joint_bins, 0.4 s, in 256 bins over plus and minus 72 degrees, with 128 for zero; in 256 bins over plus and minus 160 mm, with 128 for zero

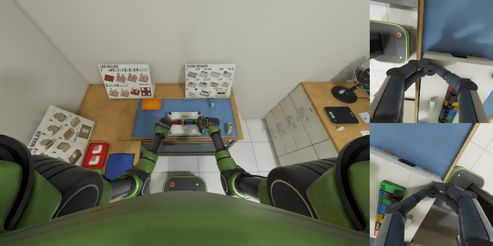R joints -9 1 79 20 -44 149, 517 -121 93, 0 1 -100, -86 -51 0, 15, tips 0 -16 144, 12 16 146, -12 17 146. L joints -16 1 80 -17 -44 -154, 515 123 93, 0 0 -100, 100 4 0, 14, tips 0 16 144, 12 -15 146, -12 -17 146. Torso joints 841. Base. Head 0 63. Camera 97 0 1027, 45 0 -89, 0 -100 0

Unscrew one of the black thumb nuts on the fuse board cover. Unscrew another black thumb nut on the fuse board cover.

133 132 124 153 110 80 1 128 126 129 128 129 129 128 130 129 122 131 124 102 110 178 0 128 129 128 128 127 128 128 127 128 128 128 128 128 128 128
